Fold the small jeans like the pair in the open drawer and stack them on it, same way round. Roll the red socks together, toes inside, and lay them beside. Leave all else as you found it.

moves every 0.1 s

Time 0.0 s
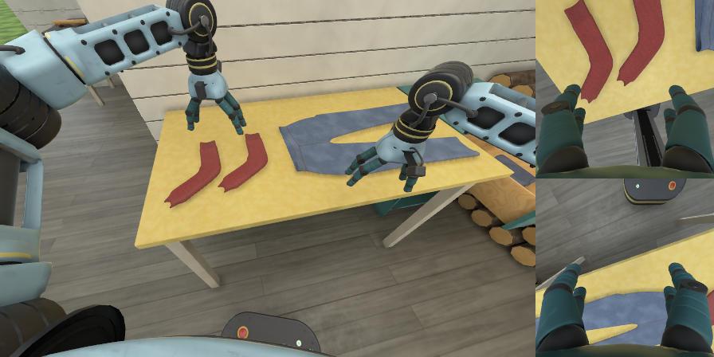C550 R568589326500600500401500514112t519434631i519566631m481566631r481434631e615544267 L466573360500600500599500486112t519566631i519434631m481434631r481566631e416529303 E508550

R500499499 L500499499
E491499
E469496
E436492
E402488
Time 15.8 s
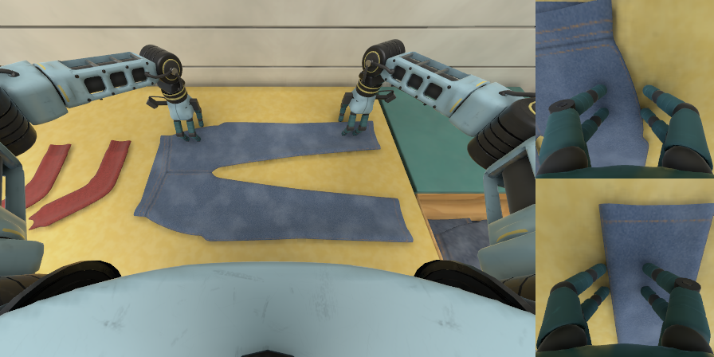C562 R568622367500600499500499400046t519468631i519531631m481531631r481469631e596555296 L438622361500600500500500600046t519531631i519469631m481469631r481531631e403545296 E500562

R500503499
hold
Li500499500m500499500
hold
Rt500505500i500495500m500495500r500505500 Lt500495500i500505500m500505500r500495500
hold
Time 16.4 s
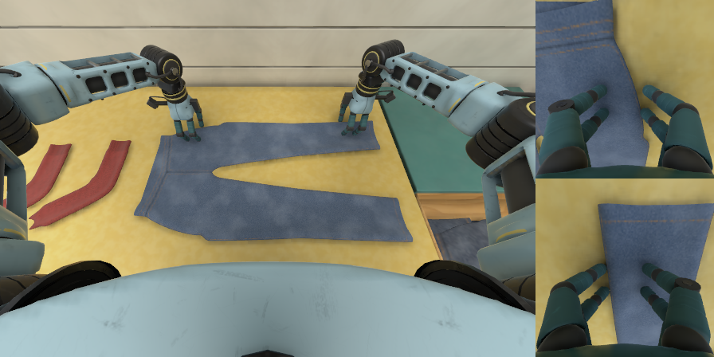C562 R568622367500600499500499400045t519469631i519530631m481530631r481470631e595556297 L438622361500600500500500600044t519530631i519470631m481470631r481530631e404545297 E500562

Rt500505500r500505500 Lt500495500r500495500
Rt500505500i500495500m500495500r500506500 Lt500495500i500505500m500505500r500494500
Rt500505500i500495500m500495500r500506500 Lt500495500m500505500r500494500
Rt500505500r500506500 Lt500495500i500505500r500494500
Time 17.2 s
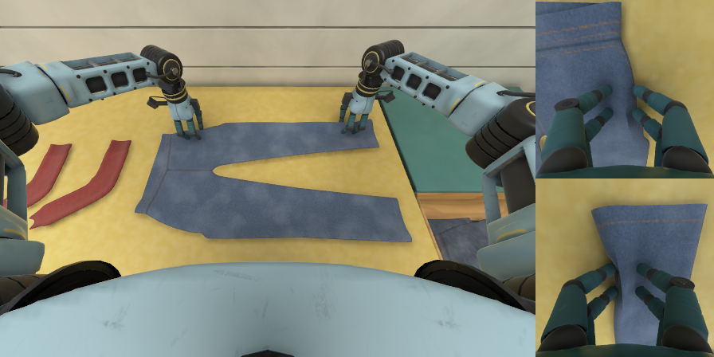C562 R568622367500600499500499400024t519482631i519523631m481523631r481483631e595556297 L438622361500600499500501600024t519517631i519476631m481476631r481518632e404545297 E500562

Rt500505500i500501500m500501500r500506500 Lt500495500i500499500m500499500r500494499
Rt500506499r500506499 Lt500495500r500494500
Rt500506500r500506500 Lt500495500r500495500
Rt500505500i500501501r500506500 Lt500495500r500495500
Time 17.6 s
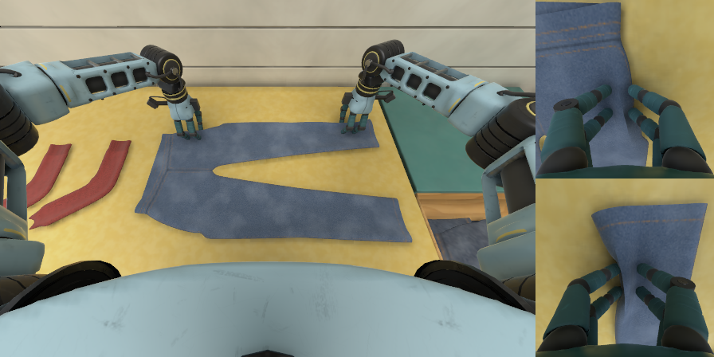C562 R568622367500600499500499400018t519489631i519523630m481524631r481489631e595556297 L438622361500600500500500600019t519511631i519475631m481475631r481512631e404545297 E500562

Rt500504501r500505500 Lt500495500r500494500
Rt500505500r500506500 Lt500495500r500494500
Rt500506500r500506500 Lt500495499r500494499
Rt500506499r500506499 Lt500494500r500493499
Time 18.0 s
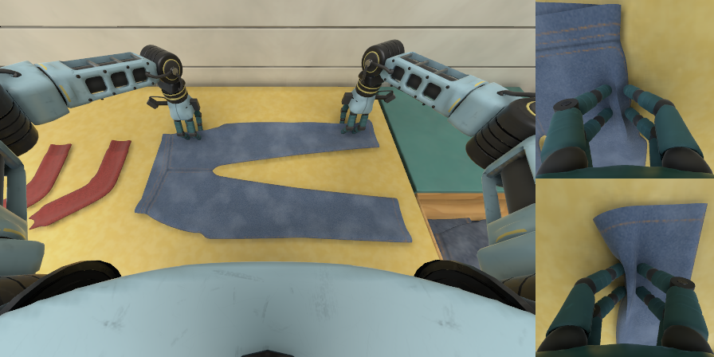C562 R568622367500600499500499400013t519495631i519523631m481524631r481495632e595556297 L439622361500600500500500600014t519505631i519475631m481475631r481507632e404545297 E500562

Rt500505498i500493499m500493499r500508496 Lt500495500r500494499
Rt500515491i500475491m500475491r500524485 Lr500494499
Rt500523483i500461479m500461479r500534472 Lt500490494i500518495m500518495r500483491
Rt500524482i500461475m500460475r500535468 Lt500481487i500534485m500534485r500470478
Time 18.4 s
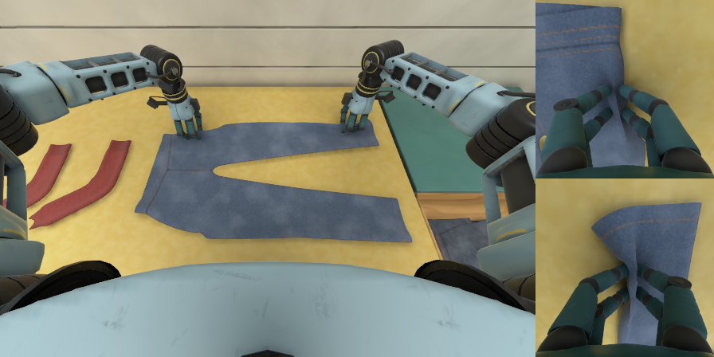C562 R568622367500600499500499400001t519501629i519518629m481520630r481502629e595556297 L439622361500600500500500600005t519499630i519477630m481477630r481500630e404545297 E500562

Ri500462476r500534469 Lt500476480i500543474m500543474r500464467
Rt500523483 Lt500477483i500539476m500540476r500467470
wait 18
R500499499 L499499499
R500495498 L499495498
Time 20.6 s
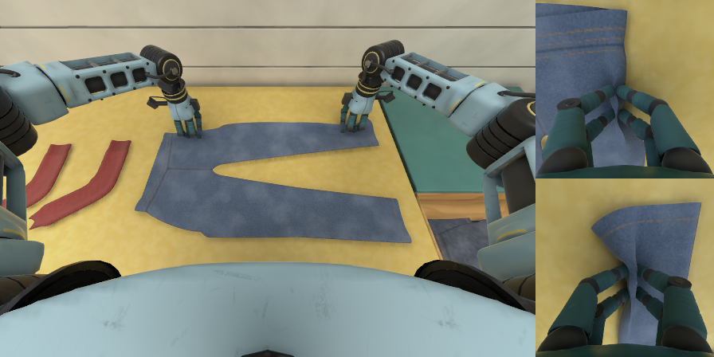C562 R568622367499600499500499400000t518501629i519517629m481519630r481502629e595556297 L439622361500600500500500600000t519497629i519481629m481481630r481497628e403545296 E500562

R500490497 L499490497
R501484496 L499485496
R501481495 L500482495
R500480495 L500480495
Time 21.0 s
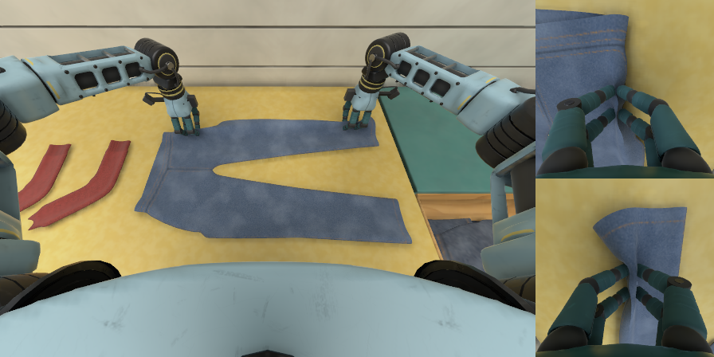C562 R568617366500600500500500400000t518501629i519517629m481519630r481502629e597554295 L439617360500600500500500600000t519497629i519481629m481481630r481497628e402543295 E500562

R500481495 L500481495
R500482495 L499482496
R500484496 L499484496
R500487496 L500487496
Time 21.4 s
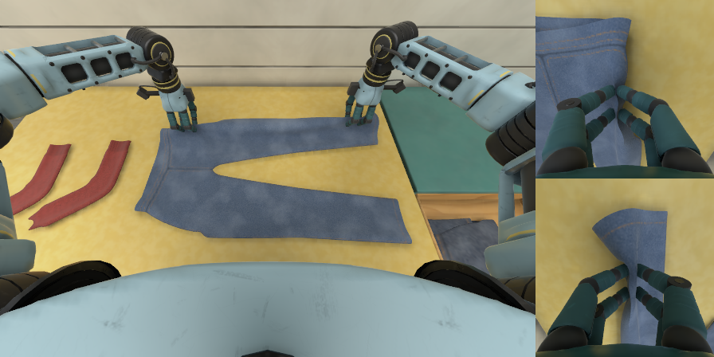C562 R568611365500600500500500400000t518501629i519517629m481519630r481502629e599552294 L438611358500600500500500600000t519497629i519481629m481481630r481497628e400540293 E500562

L500492497
hold
hold
hold
R500496497501499500500 L500497498501500500500
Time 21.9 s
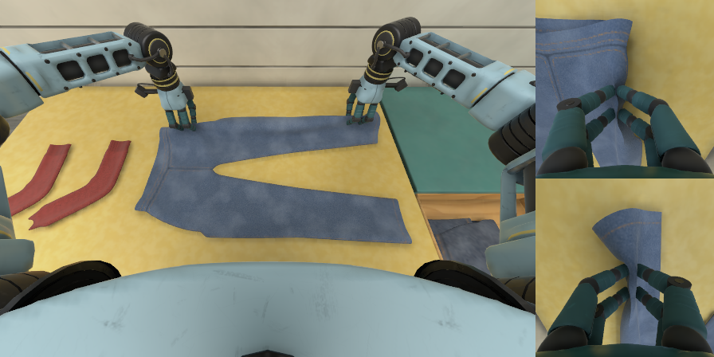C562 R568610364500600500500500400000t518501629i519517629m481519630r481502629e599551294 L438610358500600500500500600000t519497629i519481629m481481630r481497628e400540293 E500562

R500492495503499500500 L500494496502500500500
R501486490504500500500 L500490493504500500500
R501481486505500500500 L500488489505500500500e490491490
R501479483506500500500e518489486 L500486487506500500500
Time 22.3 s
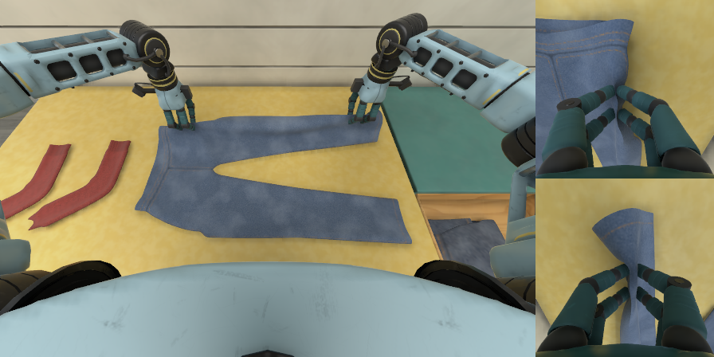C562 R568607362500600504500504400000t518501629i519517629m481519630r481502629e603549291 L439608356500600504500496600000t519497629i519481629m481481630r481497628e398538291 E500562

R500478482507500500500 L499486487506500500500
R500480481507500500500 L499486486506500500500
R500481480506500500500 L500487486506500500500
R500483478505500500500 L500487485506500500500
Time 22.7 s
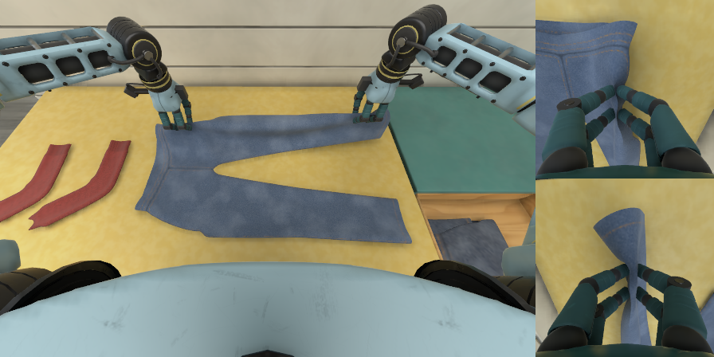C562 R568600357500599512500512401000t518501629i519517629m481519630r481502629e610546285 L438603353500599511500489599000t519497629i519481629m481481630r481497628e393535286 E500562

R500483477505500500500 L500487485506500500500
R501484476505500500500 L499488484505500500500
R501485476505500500500 L500489484505500500500
R501489480504500500500 L500491486504501500500
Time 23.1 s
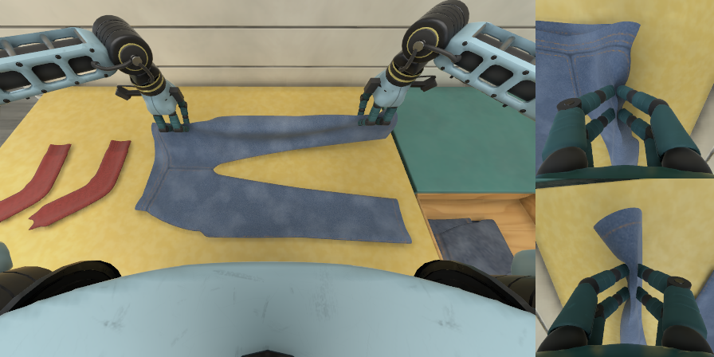C562 R568595349500598518500518402000t518501629i519517629m481519630r481502629e615545279 L438599348500598518500482598000t519497629i519481629m481481630r481497628e388534281 E500562

R500492484 L500493490503501500500
R500495490501500500500
L500498497
R500499498
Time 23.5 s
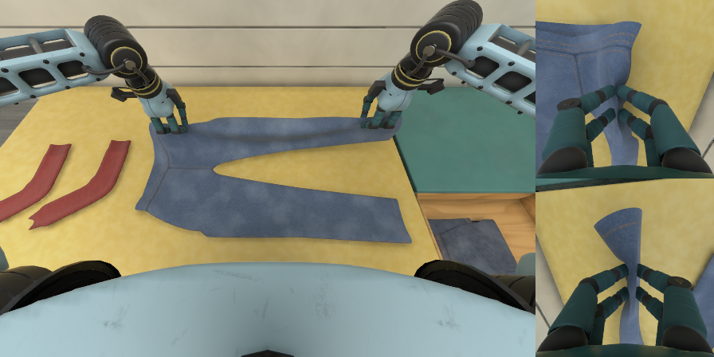C562 R568593346500598521500521402000t518501629i519517629m481519630r481502629e617545276 L438598346500598521500479598000t519497629i519481629m481481630r481497628e387534279 E500562

hold
hold
hold
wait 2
B499500500
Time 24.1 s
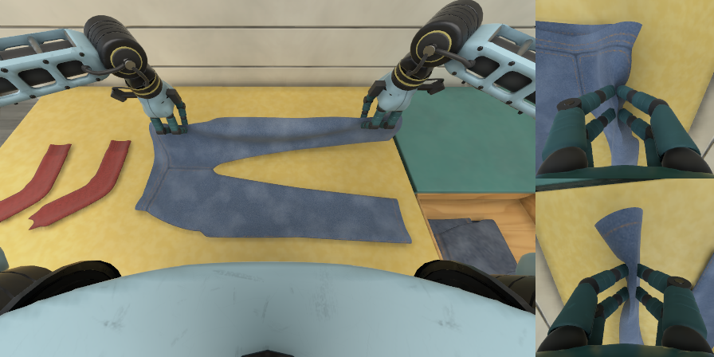C562 R568593346500598520500520402000t518501629i519517629m481519630r481502629e617545276 L439598346500598520500480598000t519497629i519481629m481481630r481497628e387534278 E500562

B490500500
B475500500
B459500499
B449500499
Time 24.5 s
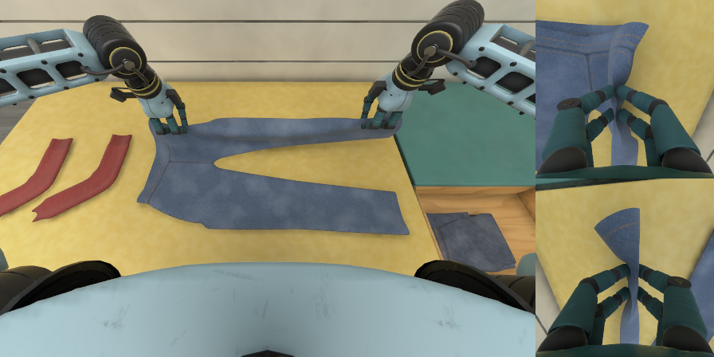C562 R568593344500598520500520402000t518501629i519517629m481519630r481502629e618544273 L439598344500598520500480598000t519497629i519481629m481481630r481497628e386534276 E500562

B445500499
B447500499
B455500499
B469500499
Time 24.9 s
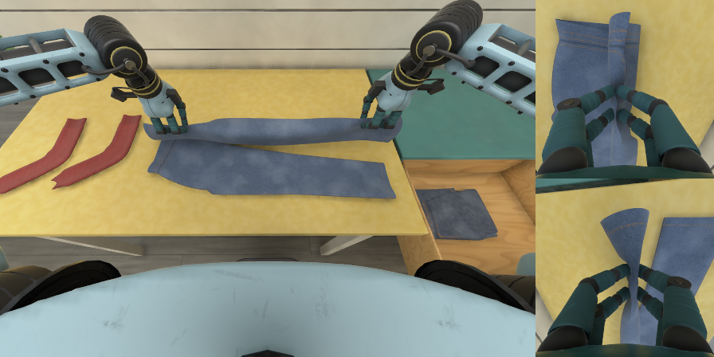C561 R568592346500598521500521402000t518501629i519517629m481519630r481502629e617545277 L439597346500598521500479598000t519497629i519481629m481481630r481497628e387534280 E500562

B486500500
hold
hold
hold
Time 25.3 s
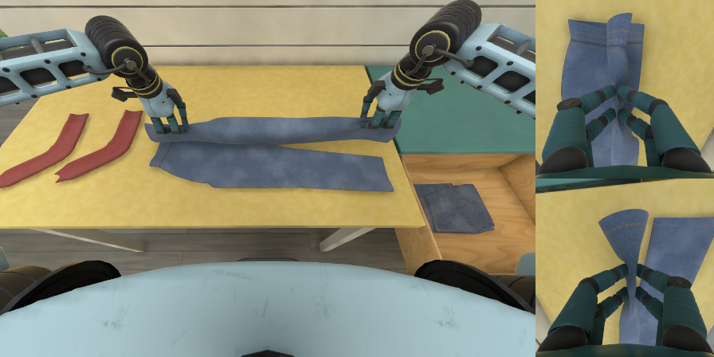C562 R568593346500598520500520402000t518501629i519517629m481519630r481502629e617545276 L439598346500598520500480598000t519497629i519481629m481481630r481497628e387534278 E500562

hold
hold
hold
hold
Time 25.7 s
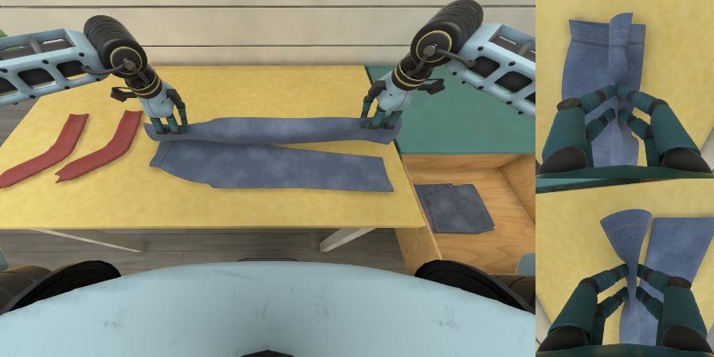C562 R568592346500598521500521402000t518501629i519517629m481519630r481502629e617545276 L439597346500598521500479598000t519497629i519481629m481481630r481497628e387534279 E500562

hold
hold
hold
hold
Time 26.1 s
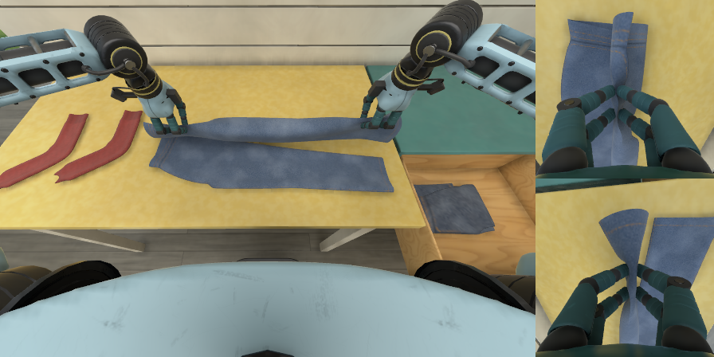C562 R568593346500598520500520402000t518501629i519517629m481519630r481502629e617545275 L439598346500598520500480598000t519497629i519481629m481481630r481497628e387534278 E500562

hold
hold
hold
hold
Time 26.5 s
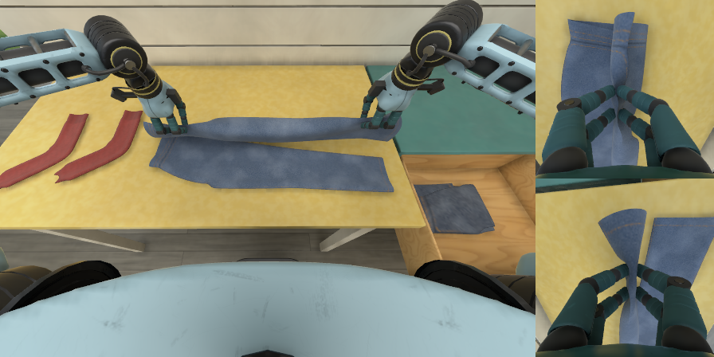C562 R568593346500598520500520402000t518501629i519517629m481519630r481502629e617545275 L439598346500598520500480598000t519497629i519481629m481481630r481497628e387534278 E500562

hold
hold
hold
hold
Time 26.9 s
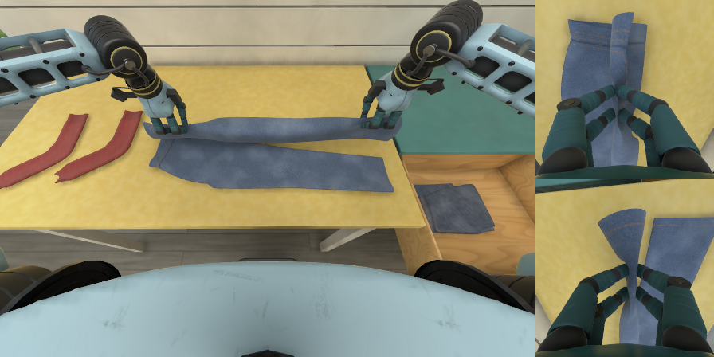C562 R568593346500598520500520402000t518501629i519517629m481519630r481502629e617545276 L439598346500598520500480598000t519497629i519481629m481481630r481497628e387534279 E500562

hold
hold
hold
hold
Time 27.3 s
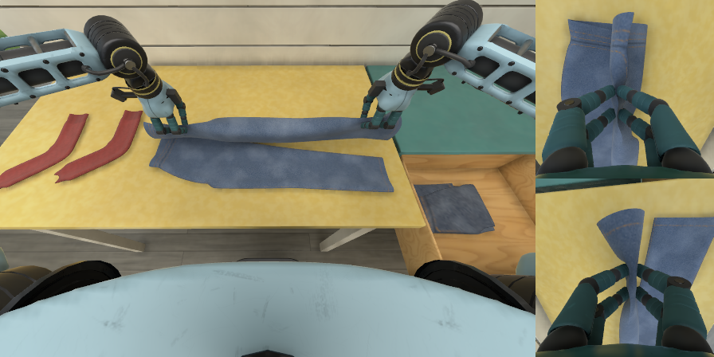C562 R568593346500598520500520402000t518501629i519517629m481519630r481502629e617545276 L439598346500598520500480598000t519497629i519481629m481481630r481497628e387534278 E500562

hold
hold
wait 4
R500500498501500500500 L500500498501500500500
R500500498502500500500
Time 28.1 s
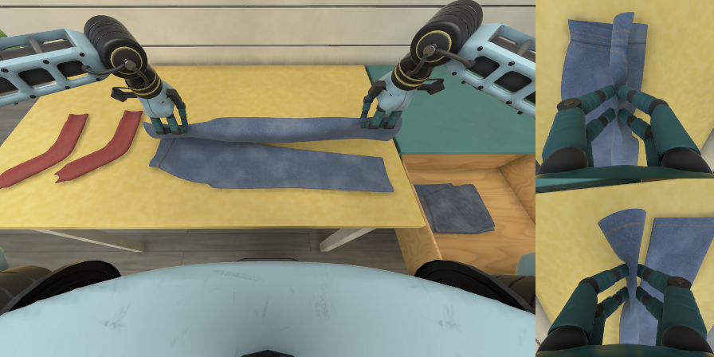C562 R568593346500598520500520402000t518501629i519517629m481519630r481502629e617545275 L439598346500598520500480598000t519497629i519481629m481481630r481497628e387534278 E500562

R500501496503500500500 L500500497503500500500
R500501495504500500500 L499500496504500500500
R499502494505500500500 L499501495505500500500
R500503493506500500500 L498502494506500500500
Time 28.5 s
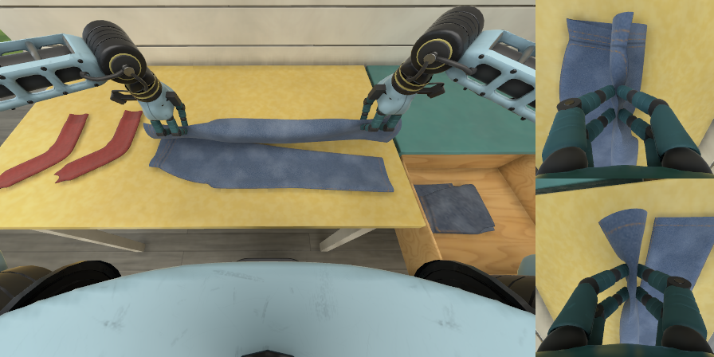C562 R568593345500597525500525403000t518501629i519517629m481519630r481502629e618545273 L438598345500597524500476597000t519497629i519481629m481481630r481497629e385535277 E500562

R500505492507500500500 L499503493507500500500
R500506491508500500500 L499504492508500500500
R500507489508500500500 L499505492508500500500
R500507488508499500500 L499505492508500500500
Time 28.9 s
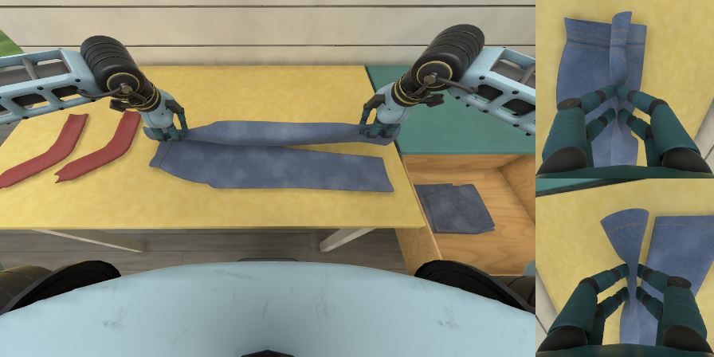C562 R568595342500594533500533406000t518501629i519517629m481519630r481502629e621546269 L438599343500595533500467595000t519497629i519481629m481481630r481497629e383536273 E500562

R500507488509499500500 L499505491508500500500
R500507488509500500500 L499505491509499500500
R500508488509500500500 L499506491509499500500
R500508487508500500500 L499506491509500500500
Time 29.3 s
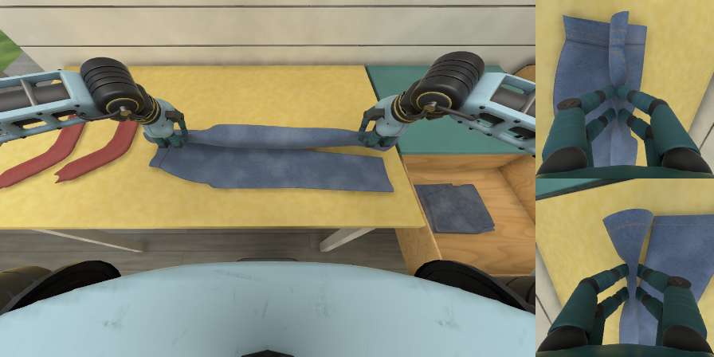C562 R568598339500591542500542409000t518500629i519517629m481519630r481502629e624548263 L438601341500591542500458591000t519497629i519481629m481481630r481498629e380539269 E500562

R500509486508500500500 L500507491508500500500
R500510485508500500500 L500507490508500500500
R500511484509500500500m500461476 L500509489508500500500
R500512483509500500500 L500509489509500500500
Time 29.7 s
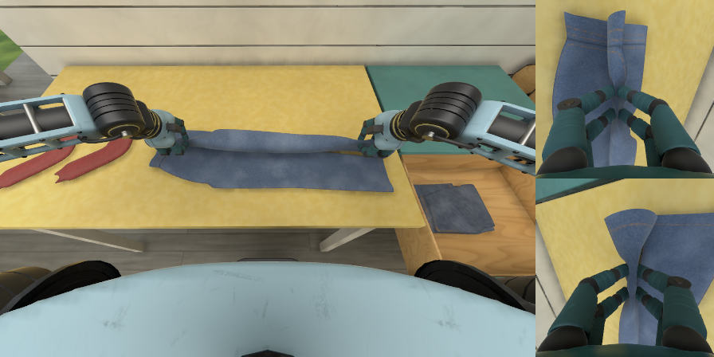C562 R568601335500586551500551414000t518500629i519517629m481519630r481502629e626549257 L438604338500586550499450586000t519497629i519481629m481481630r481498629e378541265 E500562

R500512483509500500500 L500510489509500500500
R500512483508499500500i500463477 L500510490509500500500
R500509487507499500500r500535468 L500510490508500500500
R500507491 L500510491508500500500
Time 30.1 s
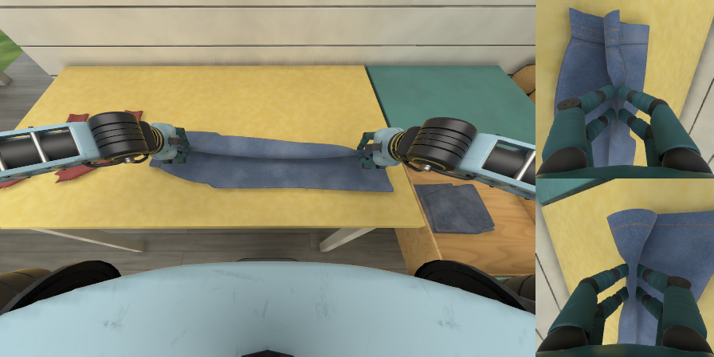C562 R568605330500581559501559419000t518500629i519517629m481519630r481501629e627549250 L438607335500581559499441581000t519497629i519481629m481481630r481498629e376545262 E500562

R500504495
R501502498501500500500t500524482
hold
hold
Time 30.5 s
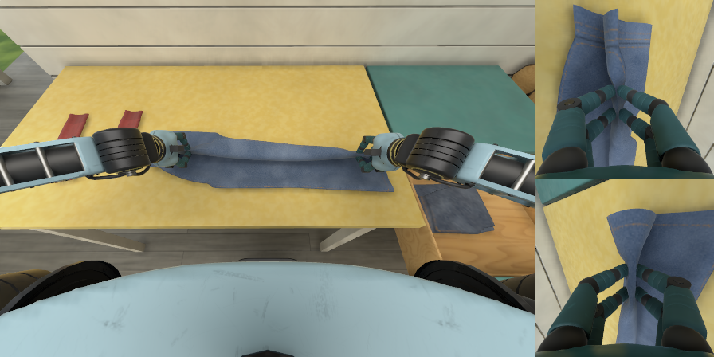C562 R568606329500580560501560420000t518500629i519517629m481519630r481501629e627550249 L438609334500578562499438578000t519497629i519481629m481481630r481498629e376546260 E500562

R500499499
hold
L499500499
R500500499e500497502 Le500496501
Re500494502 Le501492503
Re499490503 L500500499e502488505
Re499487504 Le502486506
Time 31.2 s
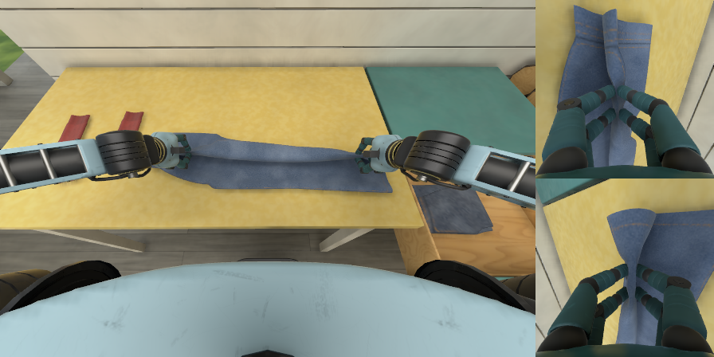C562 R568608329499580560501560420000t518500629i519517629m481519630r481501629e627550249 L438611334500578562499438578000t519497629i519481629m481481630r481498629e376546261 E500562

Re499484505 Le502484507
Re499482506 Le503482508
R500500499e498481507 Le503481509
Re498480508 Le504480509
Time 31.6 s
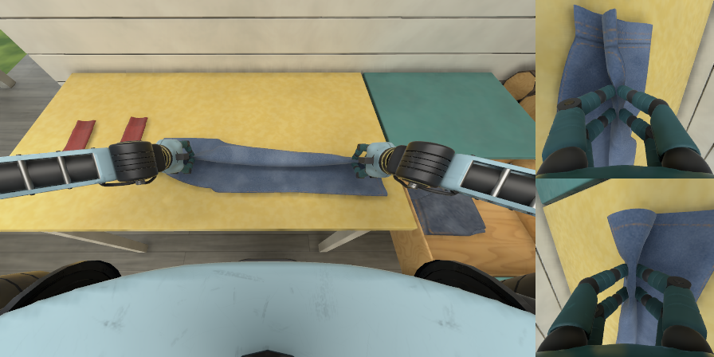C562 R568614329500580560501560420000t518500629i519517629m481519630r481501629e627550251 L438617334500578562499438578000t519497629i519481629m481481630r481498629e377546264 E500562

Re498480508 Le504479510
Re498480508 Le505480510
R500499498e498482508 Le504482510
Re498484507 Le504484509
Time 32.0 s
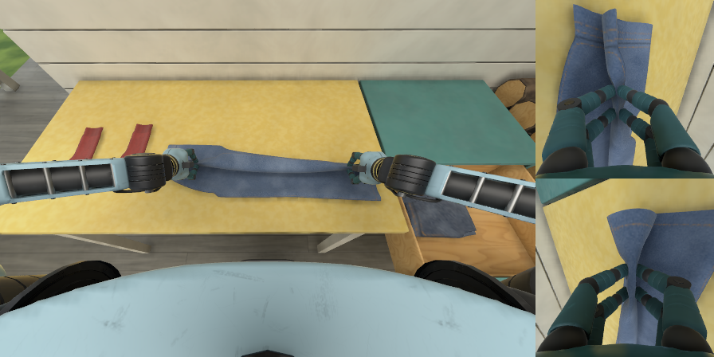C562 R568625329500580560500560420000t518500629i519517629m481519630r481501629e626554254 L438628334500578562499438578000t519497629i519481629m481481630r481498629e378550267 E500562

Re498487506 Le504487507
L499498498
R500498499 Le502494503
R500498499
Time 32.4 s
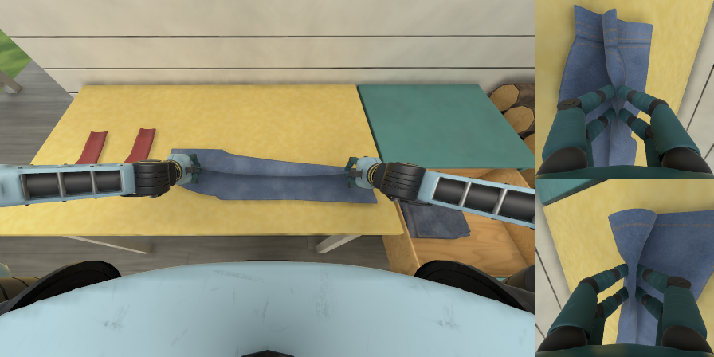C562 R568630329500580560501560420000t518500629i519517629m481519630r481501629e625555255 L438633334500578562499438578000t519497629i519481629m481481630r481498629e379551269 E500562

hold
hold
R500499499
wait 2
R500501497 L500500498
